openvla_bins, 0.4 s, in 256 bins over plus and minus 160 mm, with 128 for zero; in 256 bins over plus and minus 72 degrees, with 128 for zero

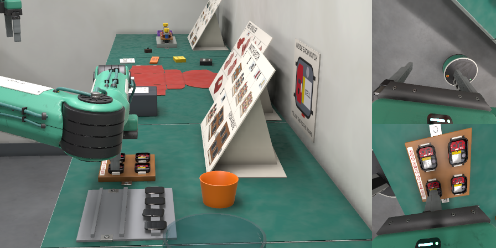R -169 99 1388, -1 95 30, 100 -1 6, 0. L -579 -296 1951, 0 96 29, 47 26 -84, 110. Base. Camera 537, 0 -96 -30

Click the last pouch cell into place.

140 113 110 127 106 121 1 128 128 128 128 128 128 255 128 128 128
